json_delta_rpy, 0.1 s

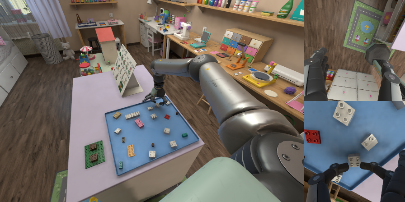R 648 -413 37, 1 0 -100, 80 59 1, 23, tips 0 -21 129, 23 102 129, 0 20 131, -23 102 129. L 422 557 331, 0 0 -100, 0 -100 0, 126, tips 0 76 145, 23 -74 147, 0 -74 147, -23 -74 147. Base. Head -32 43. Camera 126 -42 673, 62 -38 -69, -52 -85 0

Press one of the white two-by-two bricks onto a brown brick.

{}
